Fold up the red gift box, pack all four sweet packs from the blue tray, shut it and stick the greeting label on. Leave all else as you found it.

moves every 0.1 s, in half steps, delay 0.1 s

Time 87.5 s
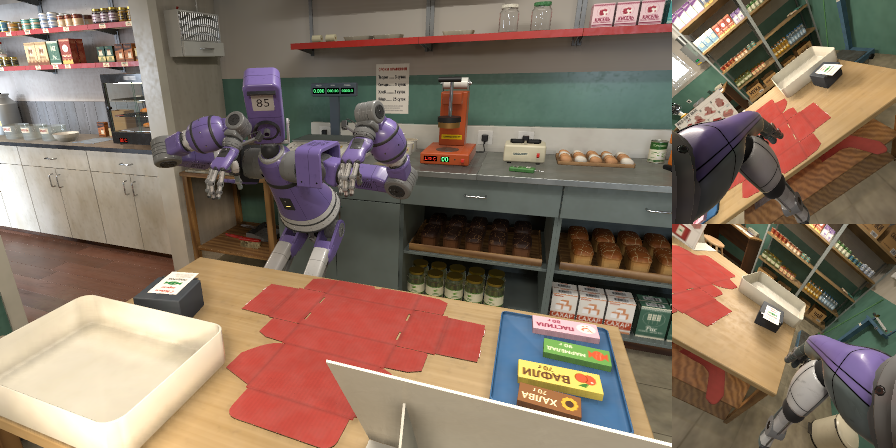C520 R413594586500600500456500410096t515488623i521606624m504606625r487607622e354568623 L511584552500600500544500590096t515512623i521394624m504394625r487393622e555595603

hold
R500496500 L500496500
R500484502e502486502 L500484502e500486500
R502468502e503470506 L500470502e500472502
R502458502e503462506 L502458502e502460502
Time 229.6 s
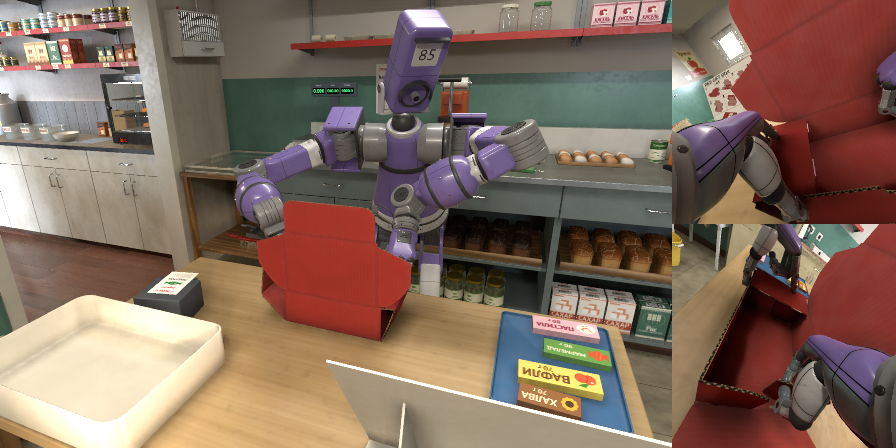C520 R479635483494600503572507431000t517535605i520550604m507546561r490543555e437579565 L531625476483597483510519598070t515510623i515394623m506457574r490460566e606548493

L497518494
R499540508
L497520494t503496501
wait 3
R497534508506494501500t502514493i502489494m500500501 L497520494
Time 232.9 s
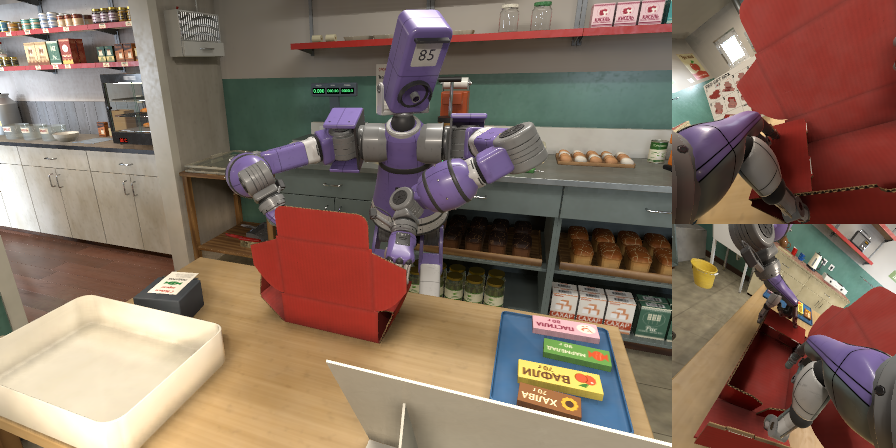C520 R477612490499600502584502446066t515496623i518600625m504556609r489543596e434573569 L530626474483597481510521597072t516511622i515392623m506457574r490460566e605549493

Rt500494499m500537507r500547515
Rm500516500r501524500 Li500514504
Rr501510498
hold
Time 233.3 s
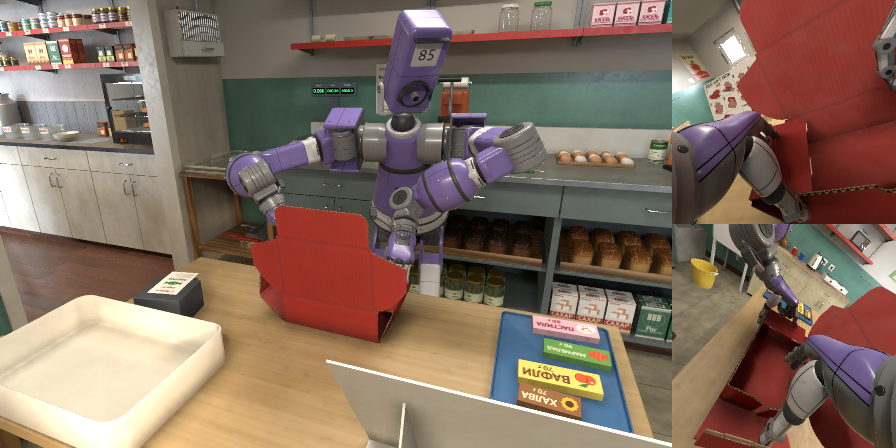C520 R477612490499600502584502446096t515488623i521606624m504605626r488602623e434573569 L530626474483597480510521597071t516511622i515392623m506457574r490460566e605549493

R494502499t500508502i500497501m500497500r500500499 Li500514504
R471496511492504495500t500514502i500492502m500491500r500492500e484488539
R445488525483510492500t500515501i500489501m500489500r500488500 Li500515504
R420482537475514490500t500511500i500488500m500489500r500489500
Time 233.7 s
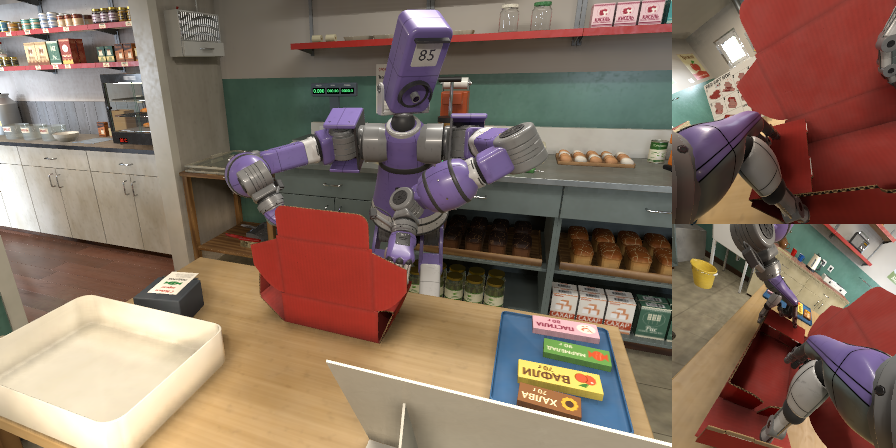C520 R473612492501600498583498444087t515498625i521600626m504600626r488600622e431571577 L530626474483597480510522597072t516511622i515393623m506457574r490460566e605549493

R408480542473516488500t500509500i500490500m500488500r500489500 Lt500495501
R401480545471518487500t500511500i500489500m500488500r500488500
R405484546471516487500t500505500i500489500m500488500r500489500
R412506542471512483500t500503500i500491500m500495500r500495500
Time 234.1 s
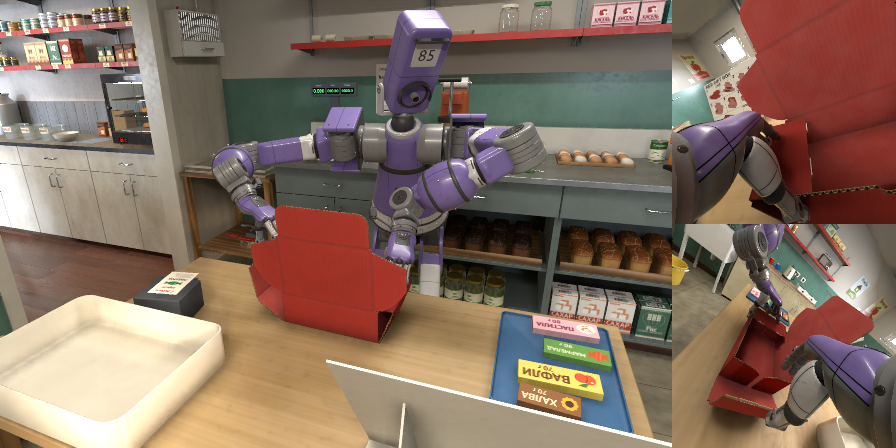C520 R454607501508597477575479437058t515511625i521585626m504584626r488585622e428566600 L530626474483596480510522597071t516511622i515393623m506457574r490460566e605549493

R424534535472506481500t500502500i500496500m500495500r500495500
R454570522476496482500i500498500 Li500515504
R487592507482486482500t500503500 Lt499495501
R519586492486482483500i500497500
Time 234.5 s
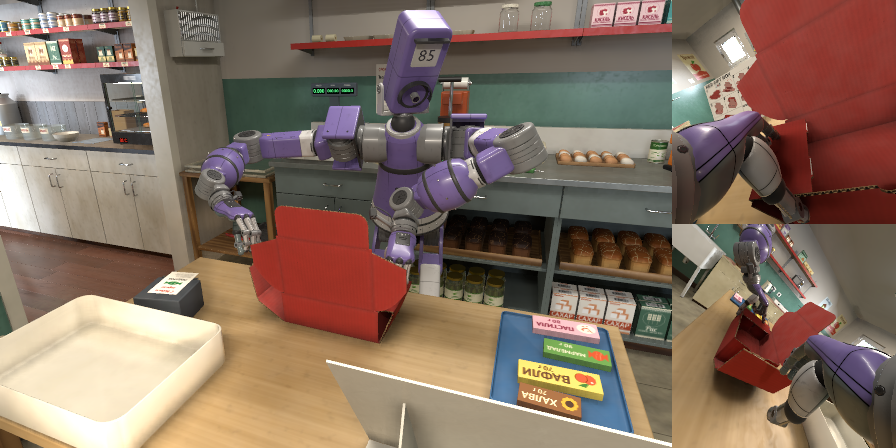C520 R442616507521589459569457442050t515514625i521579626m504578626r488578622e429566606 L530626474483596480510522597071t516511622i515393623m506457574r490460566e605549493

R540564484488484483500t500507499i500495499m500498499
R552538477489486483500t500501500i500500499m500500499e507552470 L504524504510500497500
R558516475489488485500i500502500m500501500e510552481
R558508475491490485500e512552483
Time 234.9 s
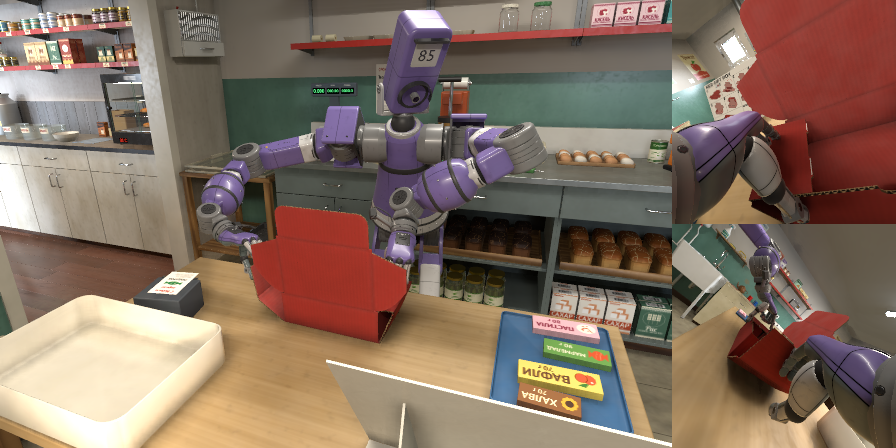C520 R451628504537581454569443455044t515517624i521576625m504577625r488578622e430578599 L530626474483596480510522597071t516511622i515393623m506457574r490460566e605549493

R556504475491488485500t500499500e514554479
R548504478491484483500e519558472
R540504482491480483500e521554468
R538498483497484492500i501499500e516538473 Li500515504
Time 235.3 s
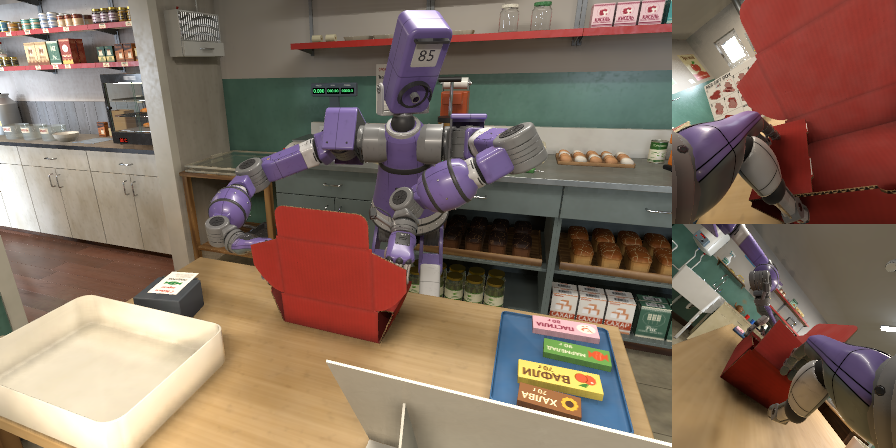C520 R462627499551572453565432466048t515516625i520579625m504578625r488578622e434589594 L530626474483597480510522597071t516511622i515393623m506457574r490460566e605549493

R535490485502492502500e509520489 L502526504
R535484485503496506500i501497500e504508496
R534482483503500508500i501499500e502506496 L504524504t499494501
R534484481505500512500e501502494 Li501515504
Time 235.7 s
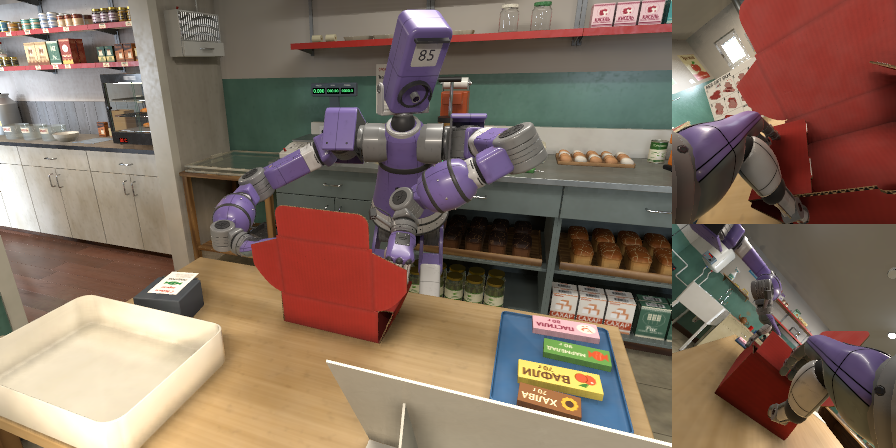C520 R470624496553572456567432470044t515516625i521572625m504578625r488578622e435592592 L530626474483596480510522597071t515511622i515393623m506457574r490460566e605549493

R540490480507500517500i501509502
R546498476510500523500i501515503
R540506478511502529500i500512501
R524510478508504541500 Lt502495501
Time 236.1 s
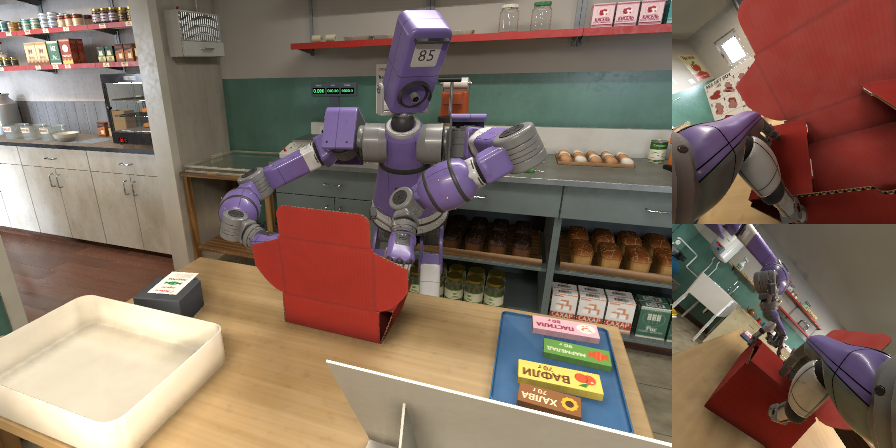C520 R478623493543581460576444467047t515516625i522579626m504578625r488578622e434590589 L530626474483597480510522597071t514511622i516393623m506457574r490460566e605549493

R512516481503508553500
R504522480491512553500i499500500
R500526482479512550500i500498500m500499500 Lt502496501
R498528482472510548500i500497500
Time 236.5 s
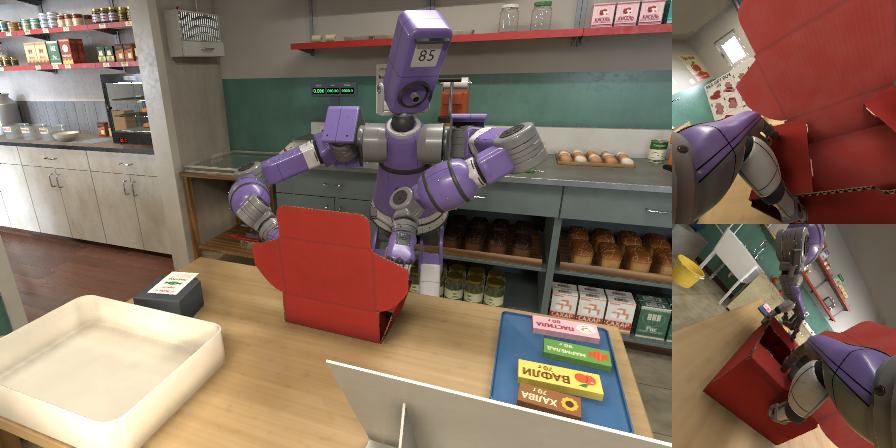C520 R479627489508590457588473461050t515516625i521583625m504578625r488578622e433584587 L530626474483596480510522597071t514511622i516393623m506457574r490460566e605549493

R498528482464508545500i500496500 Lt503495501
R497528484464508539500i500495500
R497524486469506531500i500495500
R497516488480504520500 Li499516504
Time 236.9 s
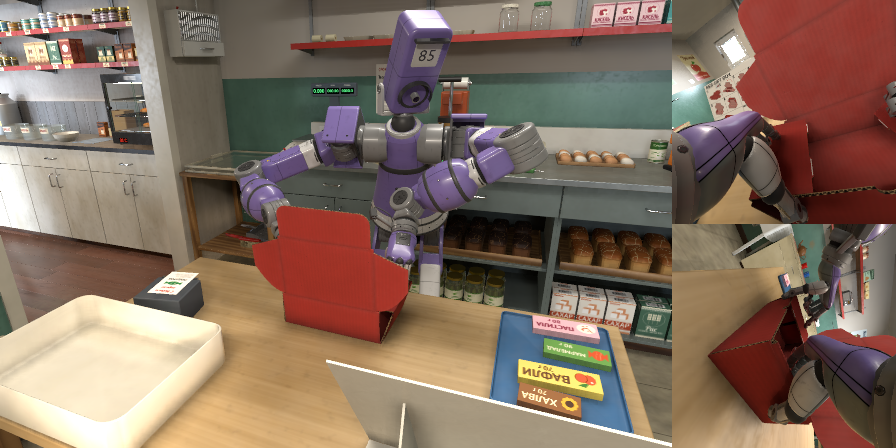C520 R478632485479575437591491460048t515516625i521580625m504578625r488578622e433587589 L530626474483597480510522597071t514511622i516393623m506457574r490460566e605549493

Ri500496500 Lt503495501
hold
R496502498500500502500
Lt504495502
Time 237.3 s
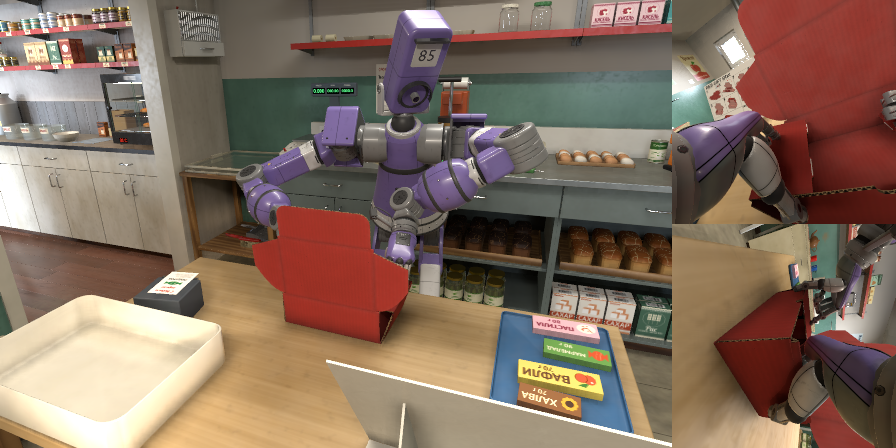C520 R478632484475570433591494459047t515516625i521578626m504578625r488578622e434589589 L530626474483596480510522597071t514511622i515393623m506457574r490460566e605549493

hold
hold
R494508499498500496500t500503500m500497500r500497500 Lt504494501
R490516501497500492500t500505500i500499500m500495500r500495500
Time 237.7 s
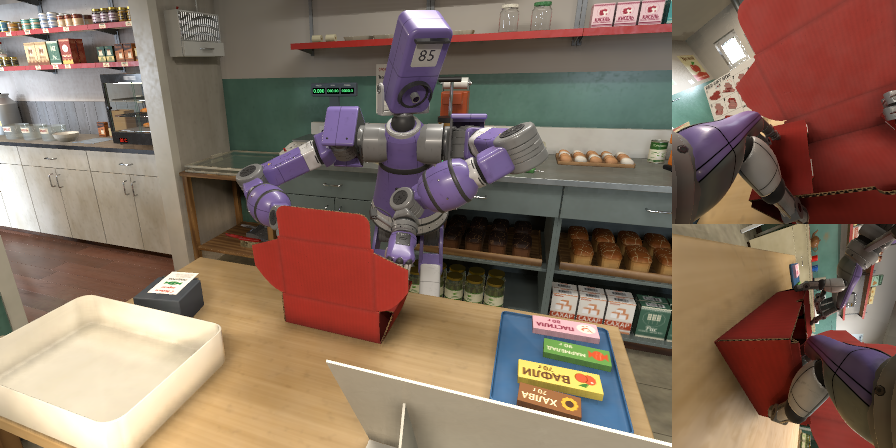C520 R478632484474569433591494459046t515516625i521577626m504577625r488578622e434588590 L530626474483597480510522597072t514512622i515394623m506457574r490460566e606549493

R488520503497500490500t500505500m500495500r500495500 Lt504495501
R488520503497500490500t500505500m500495500r500495500
R490520501497500490500t500505500i500499500m500496500r500496500
R490520501497500492500t501508498i500495499m500498499
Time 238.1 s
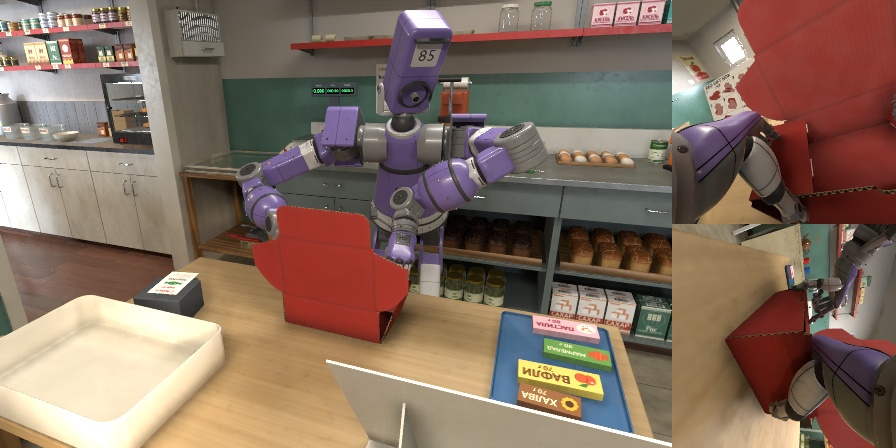C520 R476635485480569430590486460038t515522625i521577626m504572625r488571622e433587592 L530626474483596480510522597071t515512622i515394623m506457574r490460566e606549493

R492526501t502518495i500488498m500495498 Li499515503
R494532499t503527490i500482496m500492497
R498538498t502519493i500487497m500494498 L499526506t503495501
R502542496t502519494i499487497m500493499r500497500
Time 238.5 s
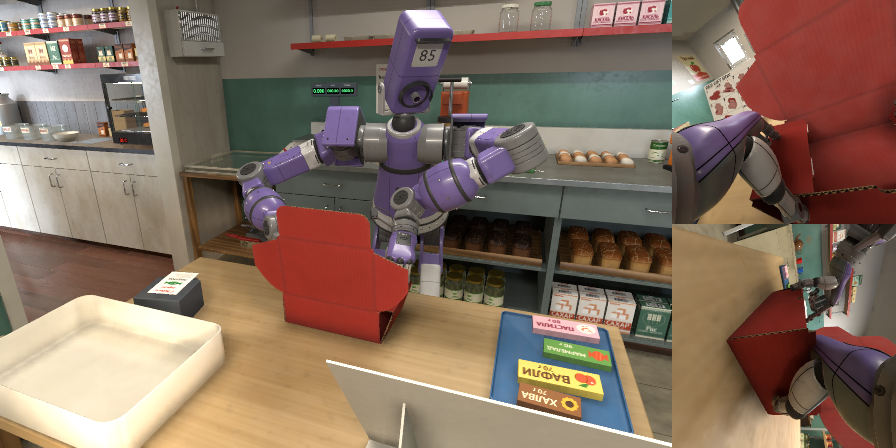C520 R476636484481570431589483458025t515530623i521571625m504569624r488570622e433588591 L530626474483596480510522597071t515511622i516393623m506457574r490460566e605549493

Rt502517495i499490498m500495499
Rt503515496i500492499 L498526504
Rt503511498i500496500m501499500
R500538496t503507499i500499500m501500500 L500528504
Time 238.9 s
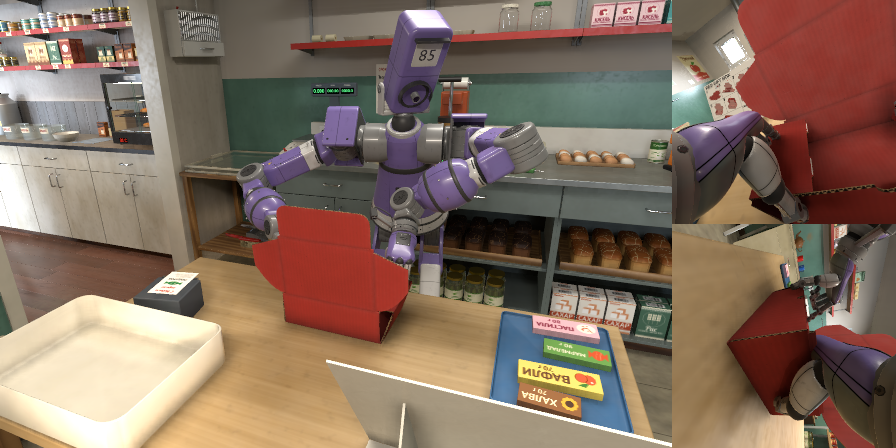C520 R476637485481571433589484458023t513528623i521568625m504566624r488567622e434588591 L530626474483596480510522597071t515511622i515393623m506457574r490460566e605549493

Rt503504500i500501500m500501501
R498538496492496501500t503503500i500502500m500502501
Rt503502500i501502500
Rt503501500i500502500
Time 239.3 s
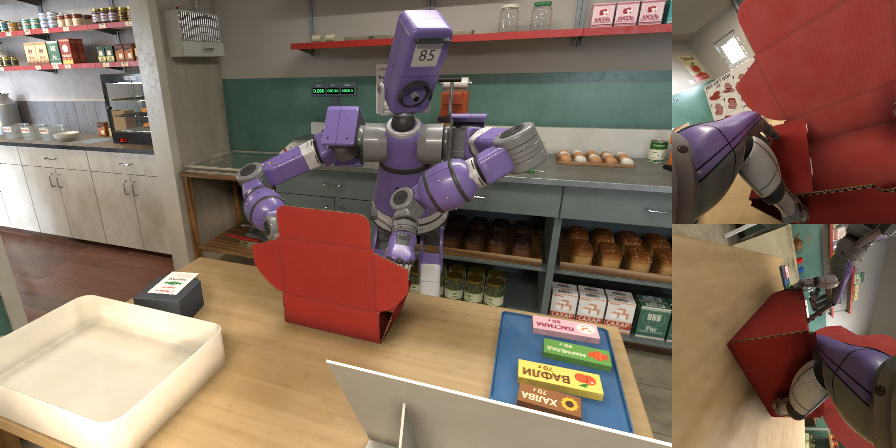C520 R477637485482572433589483458028t512526624i521570625m504568625r488567622e433588590 L530626474483596480510522597071t515511622i515393623m506457574r490460566e605549493

Rt503501500m500501500
Rt503503500
Rt502506499i500499500m500499500
Rt502508499i500498500
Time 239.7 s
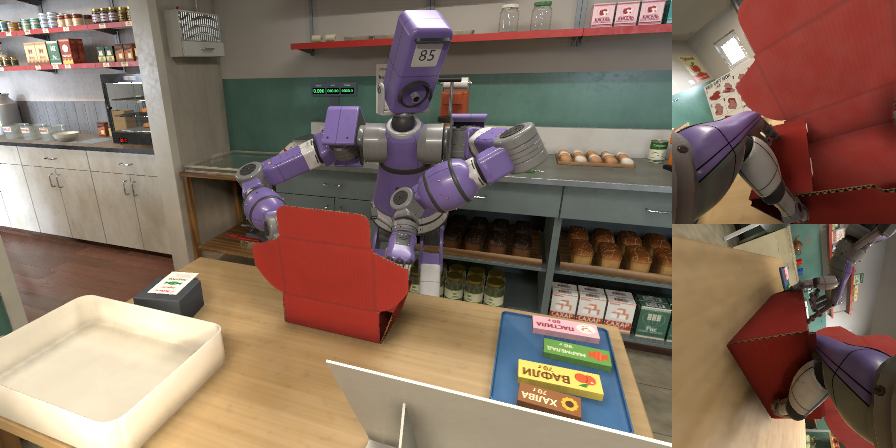C520 R477637485483572433590483459031t513524624i520571625m504568625r488567622e433587590 L530626474483596480510522597071t515511622i515393623m506457574r490460566e605549493

Rt502509498i500497499
Rt502509498i500496499m500498499r500498500
R494534495t503519495i500492498m500495498 Li499516504
R494530495t505531489i500485496m500492497
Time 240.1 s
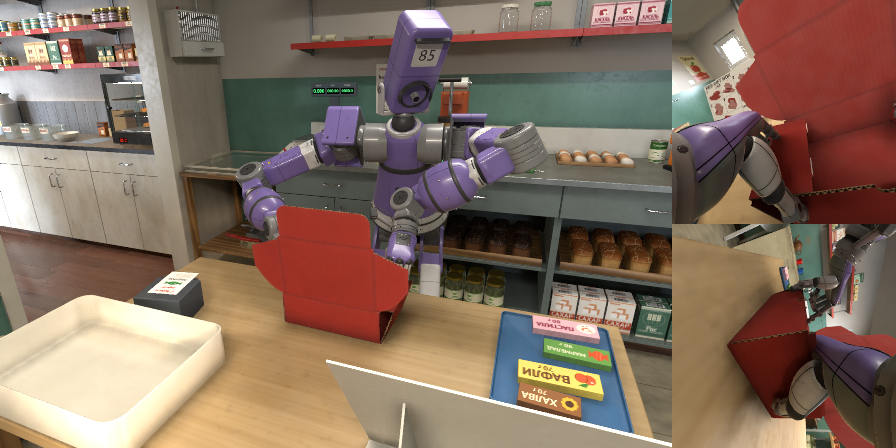C520 R477637485483572433589483459026t513526624i520567624m504566624r488565622e433587590 L530626474483596480510522597071t515511622i515393623m506457574r490460566e605549493

R492528497t506536485i500483495m500491497
R492524497t506536485m500492498r500499500
R494520497t505536485i499486496m500493498r500498500
R494516497 L500526504
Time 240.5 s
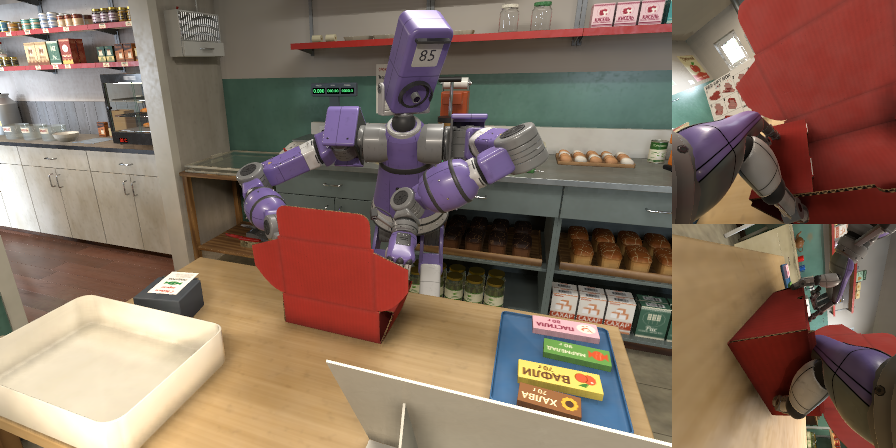C520 R476637485480572434589485457017t514530624i521563624m504562624r488564622e433588591 L530626474483596480510522597071t515511622i515393623m506457574r490460566e606549493

R494514497i499486495
R494510497 Li499516504
R494508499
R494504499t504535484i500483494m501490497r500499500
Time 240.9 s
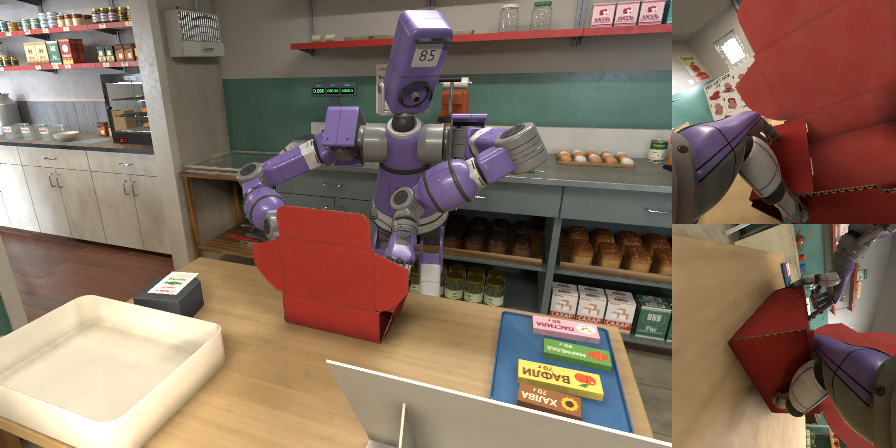C520 R475637485480572434589485457015t515532624i521563624m504563624r488563622e433588591 L530626474483596480510522597071t515511622i515393623m506457574r490460566e605549493

R494502499m501489496r500496500
R496500500i499482494m500488496r500495500
R498504500i498482493m500488495r500493498
R498510500t503533484r500492497
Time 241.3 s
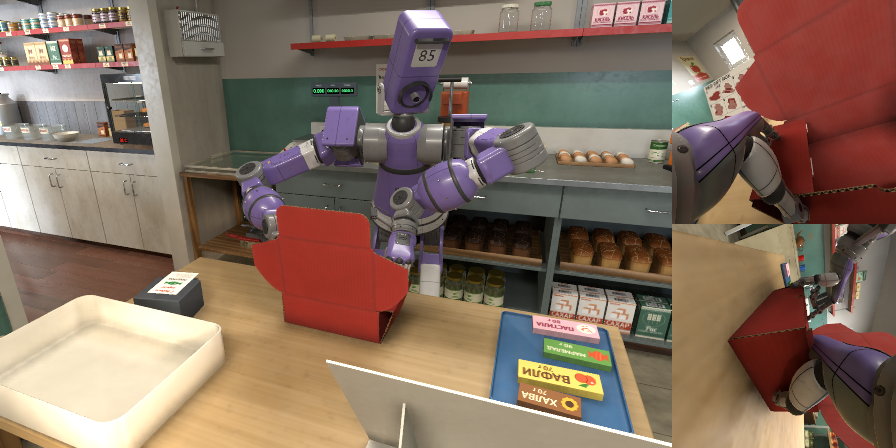C520 R475636485481571433589484458013t516534624i522561624m504561625r488562623e433587591 L530626474483596480510522597071t516511622i515394624m506457574r490460566e605549493

R498518500 L502526504
R498524500
R498532500 Li499514503
R498538500
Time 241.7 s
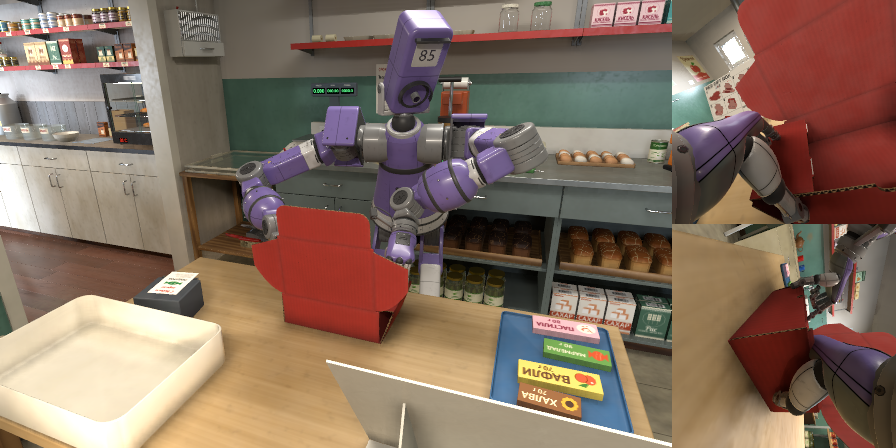C520 R475637485481572433589484457011t515533624i521559624m505560624r487560622e433587591 L530626474483596480510522597070t516511622i515394624m506457574r490460566e605549493

R498540500
hold
Rt505534484i499488495m500492497 Li499513503
L500528502
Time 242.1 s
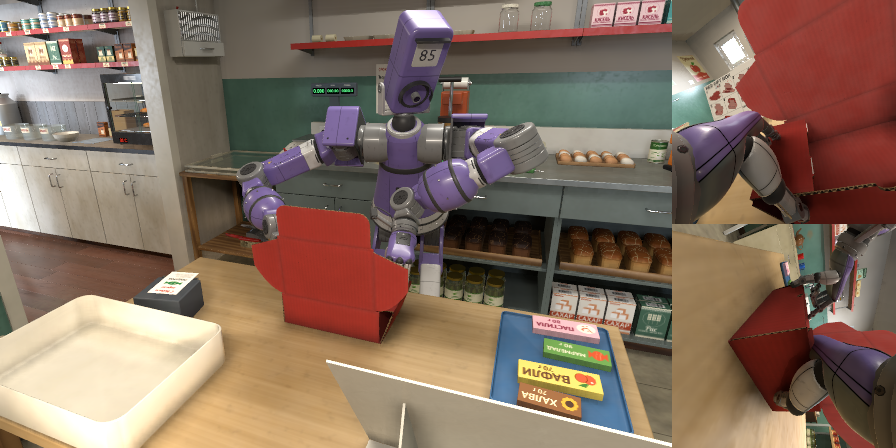C520 R475637485480572434588485456009t514534623i521557623m505559624r487560622e433588591 L530626474483596480510522597070t516511622i516394624m506457574r490460566e605549493

hold
Lt502496501i498513503
Li498513503
hold
hold
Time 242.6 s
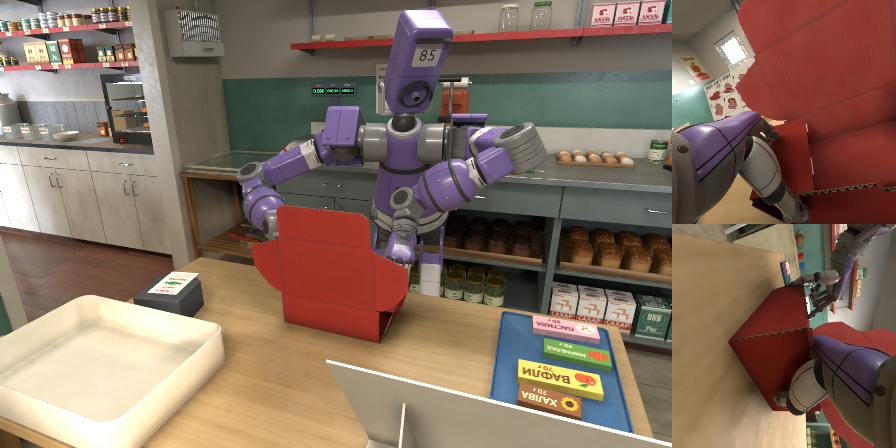C520 R475637485480573434588485456008t514534623i520557623m504558624r487560622e433588591 L530626474483596480510522597071t516511622i515394623m506457574r490460566e605549493

Li498512503
Rt505532485 Lt501495501
R500536500t502516494i500495498m500497498r500498499
R500530500t500499500i500501500m500501500r500501500
R502524498 Li498512503
R500518498t500499500i500501500m500501500r500502500
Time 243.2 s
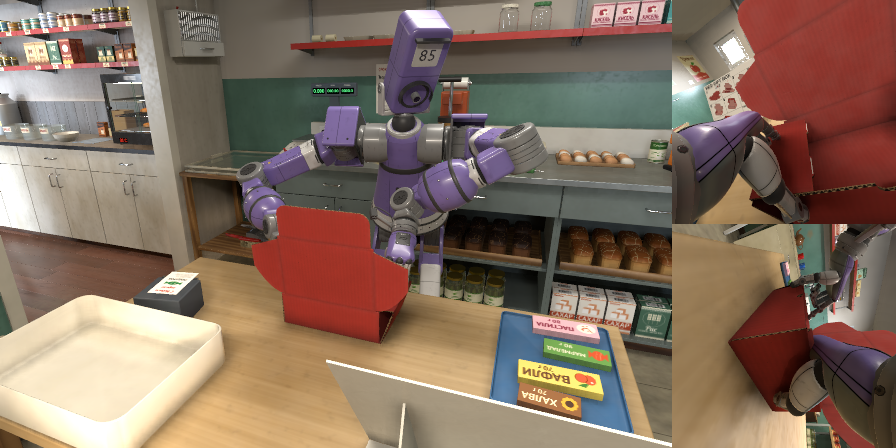C520 R475637485480572434589484457013t514531624i520559623m504560625r487561622e433588591 L530626474483596480510522597070t516511622i515394623m506457574r490460566e605549493

R500516498t500500499i500501500m500502500r500502500
R502518498t500499500i500502500m500503500r500504500 L502526502
R502522498t500495500i500509501m500507500r500507500
R502528498t501495500i500511501
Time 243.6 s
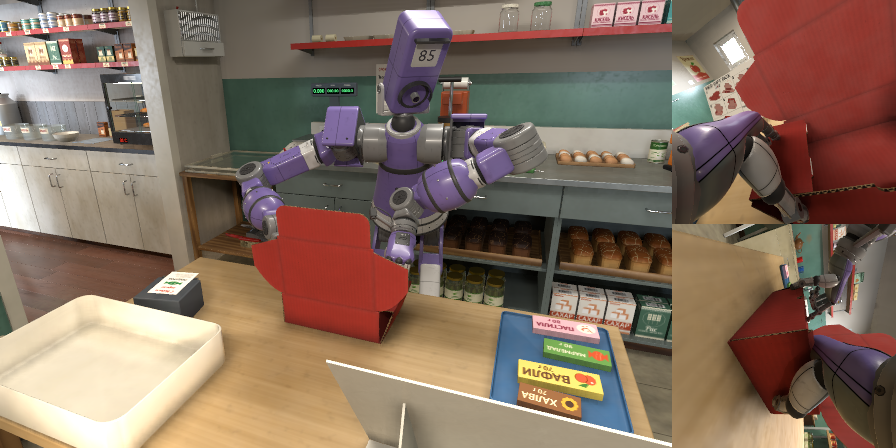C520 R476637485482571432589483458022t514527624i520564624m504564625r487565622e433587591 L530626474483596480510522597070t515511622i514394623m506457574r490460566e605549493

R502532496t501495500i501511501
R505536494m500502501 Li499511503
R503536494t500500501i501499500
R498534496i500496500
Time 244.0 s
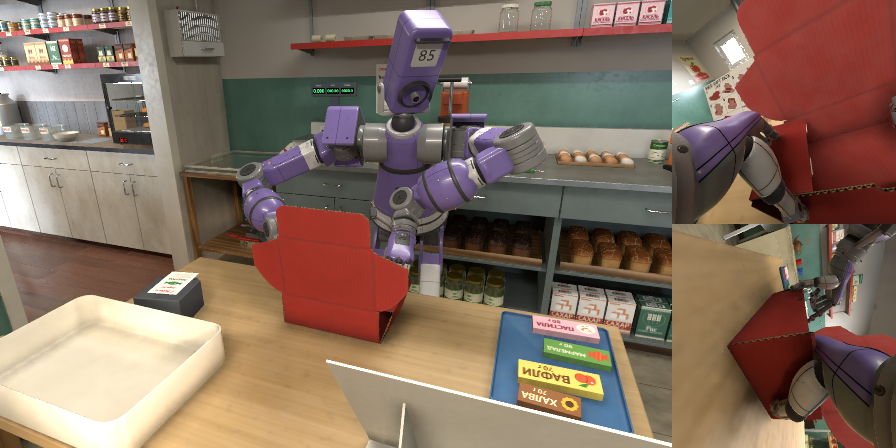C520 R477637484483572432590482459035t514521624i521574625m504569625r487569622e433588590 L530626474483596480510522597070t515511622i514394623m506457574r490460566e605549493

Rt501502500 Li500511503
Rt501505499i500501500m500499499r501498500
Rt501510498i500499500m500497499r501496500 Lt503496501
Rt502514497i500496499m500496499
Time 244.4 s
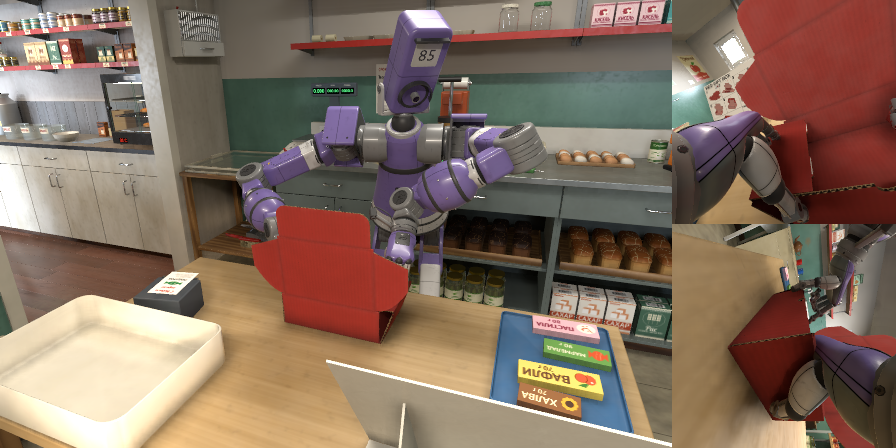C520 R477638484483572433590483459033t514522625i521571625m504568625r488567622e433588590 L530626474483596480510522597070t515511622i515394623m506457574r490460566e605549493

Rt502516497i500494499m500496499 L502526502
hold
Rt502514498i500498500
Rt501510498i500501500m499500500
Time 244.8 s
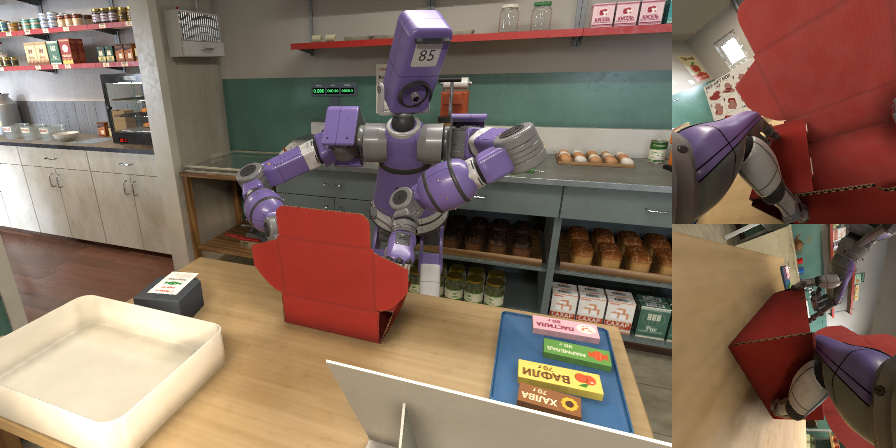C520 R477638484482572433589483458027t514524625i521566624m504565624r488565622e434588590 L530626474483596480510522597071t516511622i515394623m506457574r490460566e605549493

Rt502512497i499500500
R498528496t503524493i499494498m500496499
R496524498t504536486i499486495m501493497
R496520498t505538484i500486495m501492497
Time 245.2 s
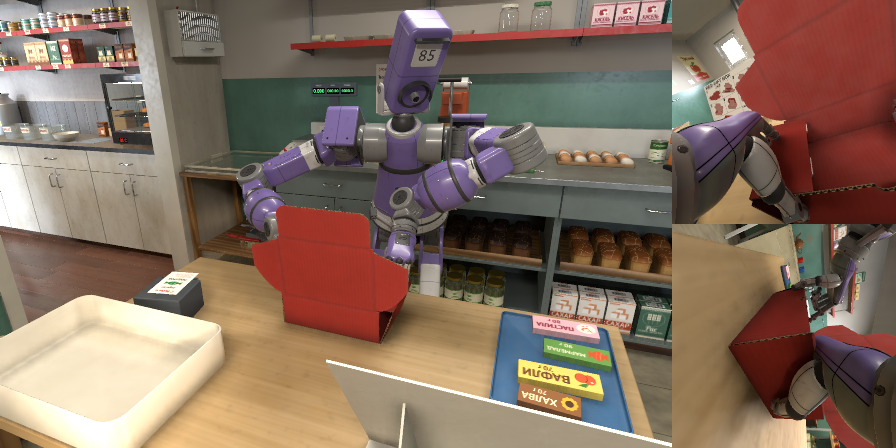C520 R476638485482572434589484458019t514527624i520561622m504561623r488565622e433588590 L530626474483596480510522597071t516511622i515394623m506457574r490460566e605549493

R498516496t505538484i500489497m500493498r500498500
R500512498r500497500
R500510498
R500506498
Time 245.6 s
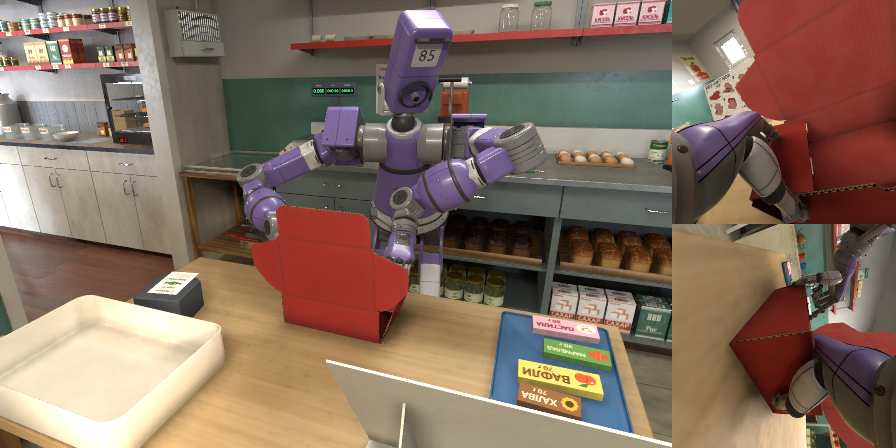C520 R475637485479572434589485456011t516530624i520556622m504557622r488563622e434589591 L530626474483596480510522597071t516511622i515394623m506457574r490460566e605549493

R500504498488492499500i500493497
R502500498t503533485m500496498
R502498500m501495498 Li499510503
R502494500t502535484i499487495m501490497r500496500
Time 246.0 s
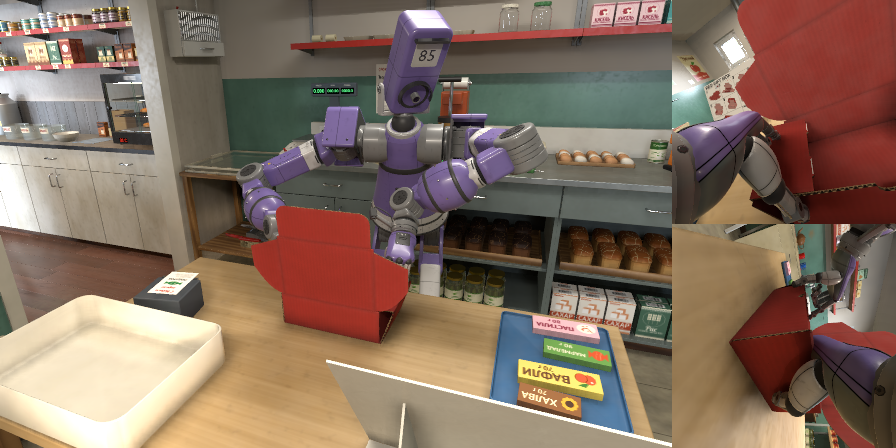C520 R475637485479572433589485456010t517533623i521557622m504558623r488562622e433588592 L530626474483596480510522597071t516511622i515394623m506457574r490460566e605549493

R502494500r500495500
R506502499t502532485m500490496 Li499511503
R506512499t502532485i500488495m500489495r500494498 Li499511503
R506518499r500494498
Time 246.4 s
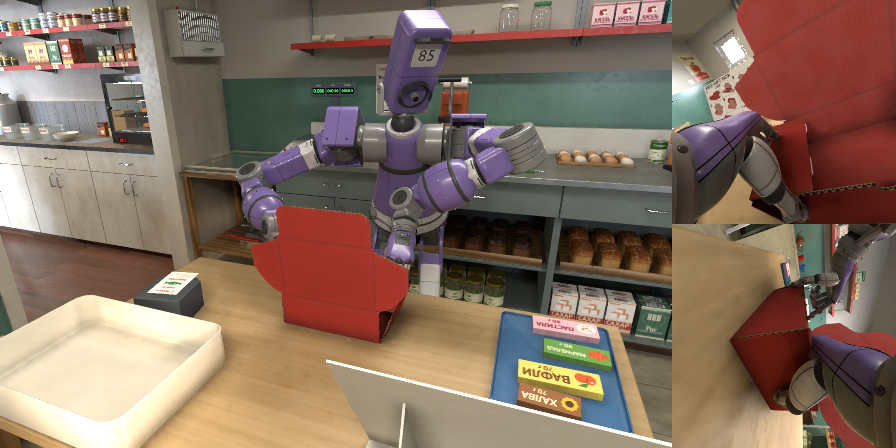C520 R474636485480571432589484458004t516535623i520553622m505556623r488559622e433587592 L530626474483596480510522597071t516511622i515393623m506457574r490460566e605549493

R506526499t502533484m500491496 Lt501496501
R504534498t503534484i500490496
R504540498t504535483i500492496m500494497r501494498
hold
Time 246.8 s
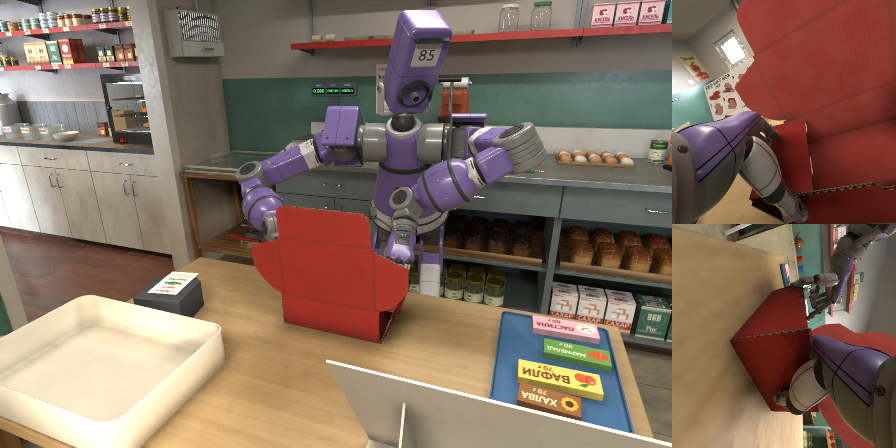C520 R474637485481571432589483458004t515534624i521552622m504555623r487558622e433587591 L530626474483596480510522597071t516511622i515393623m506457574r490460566e605549493

R504540498i499492496
Li500511503
L502528500
hold
Rt505532485i499493497 L502526502i499512503
Rt504526489i499497499m500496498r500496498 Li499512503
Rt503522492i500499500m500497499
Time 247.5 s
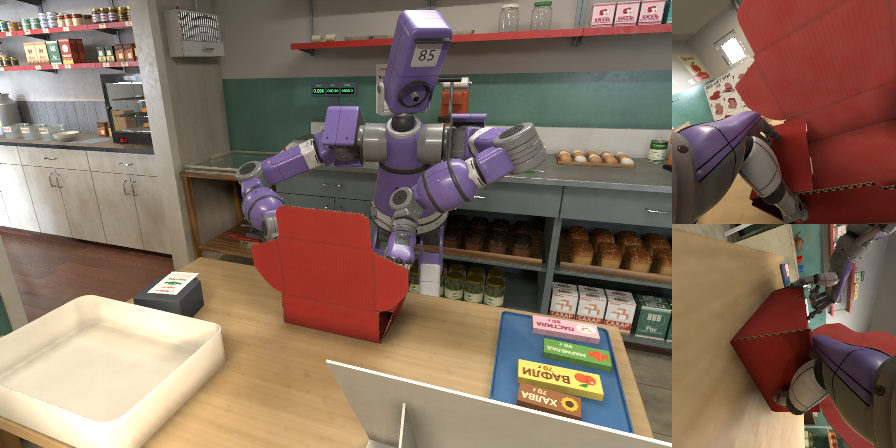C520 R475637485481572433589483458005t514534624i520553622m504555623r487557622e433587591 L530626474483596480510522597070t516510622i515393623m506457574r490460566e605549493

Rt503519494i500501501m500498500r500497499
Rt502517495i500502501m500499500
Rt503516496r501498499
Rt503515496i500502501
Rt503514496m501500500
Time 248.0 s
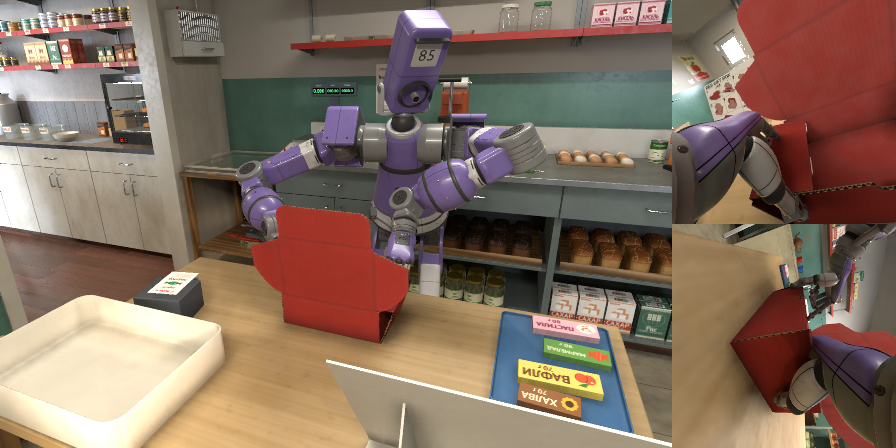C520 R475637485482572433589483458007t513533624i520555623m504555624r488557622e433587591 L530626474483596480510522597070t516510622i515393623m506457574r490460566e605549493

Rt503514496i500502500
Rt503513496r500499500
hold
Rt503517495i500499500
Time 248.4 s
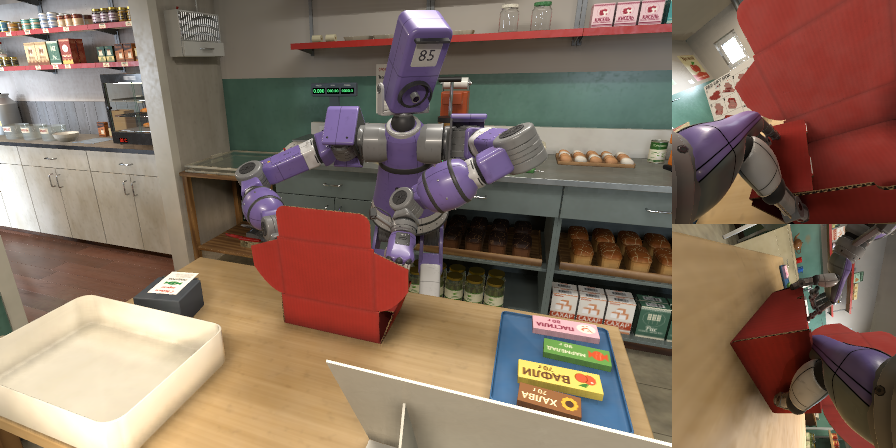C520 R475637485482572433589483458009t513532624i520557623m505556624r488557622e433586591 L530626474483596480510522597070t516510622i515393623m506457574r490460566e605549493

R500534498t505528489i500492497m500496498r500496499
R500530498t507537482i500487494m500493496r500495498 Li500512503
R498526498 Li500513503
R500522498t507537482i500491496m500492497r501495498
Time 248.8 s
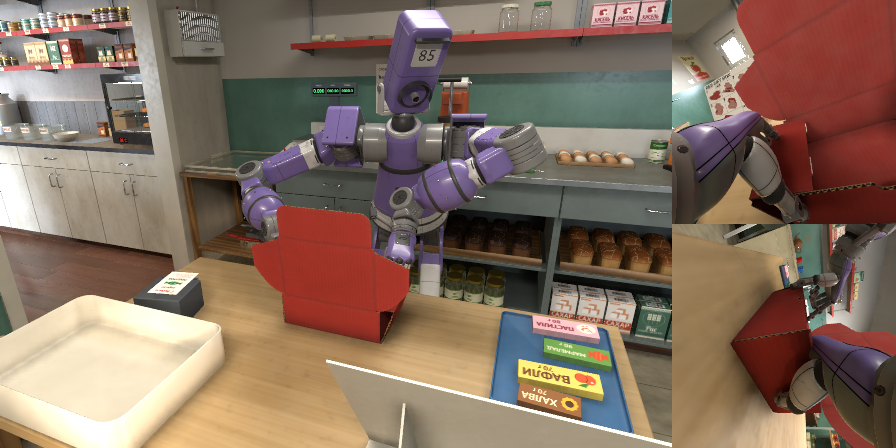C520 R475637485482572433589483458004t513534624i521552621m505555623r487557622e433586591 L530626474483596480510522597070t515511622i515393623m506457574r490460566e605549493

R500518498
R500514498
R498512498
R498508500i499490496m500492496
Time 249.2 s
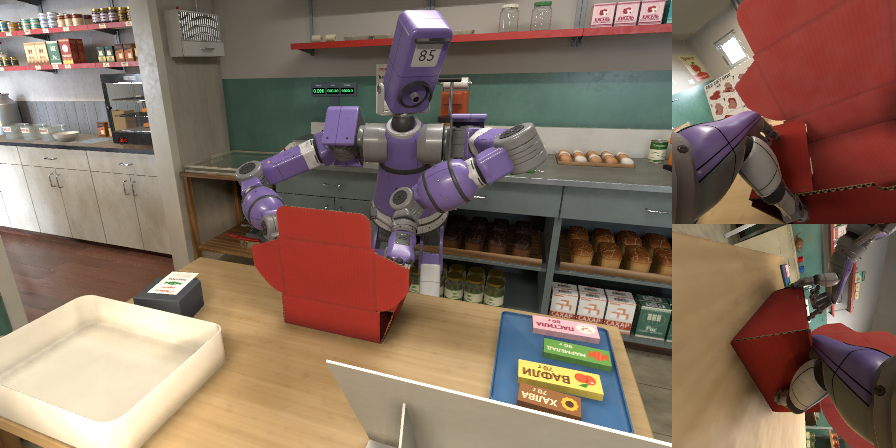C520 R475637485481572433589484458004t514535624i521553622m505555624r488558622e433586591 L530626474483596480510522597071t515511622i515393623m506457574r490460566e605549493

R498504500
R498500500 L502526502i500512503
R498496500
R498494500
R498500500 L502524502
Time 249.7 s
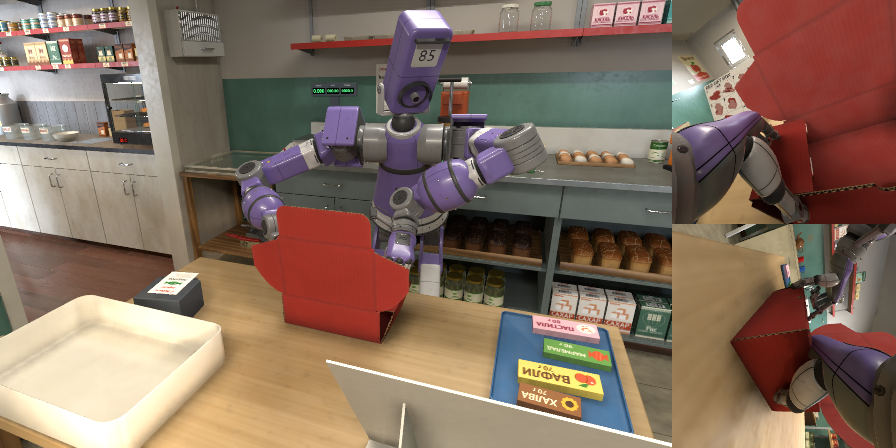C520 R474637485481572433589484458004t515535624i521553623m505555625r488558622e433586592 L530626474483596480510522597071t515511622i515394623m506457574r490460566e605549493

R498510498 Li500512503
R498516498 Li500512503
R500524498t504535482i499489494m500491495
R500532498
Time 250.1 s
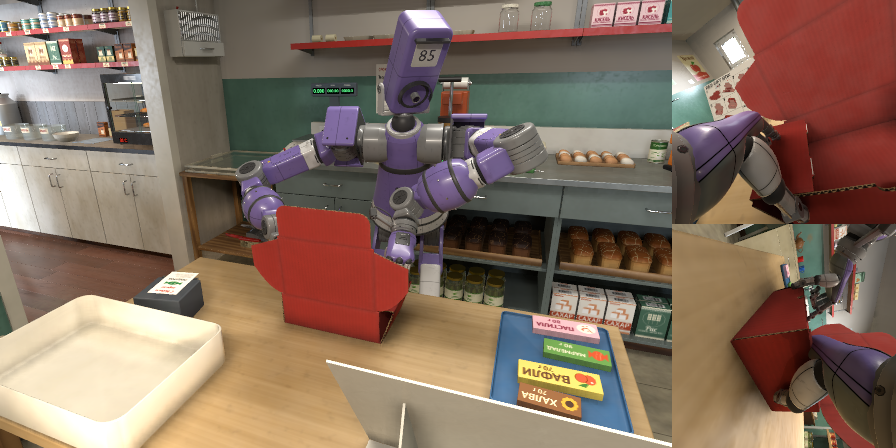C520 R474637485481571433589484458004t515535624i521553623m505555624r488558622e433587592 L530626474483596480510522597071t516511622i515394623m506457574r490460566e605549493

R498538498t505536482i498490495m500492496 L502526502
R498538498
R498538498 Li500511503
R498538498 L500528502
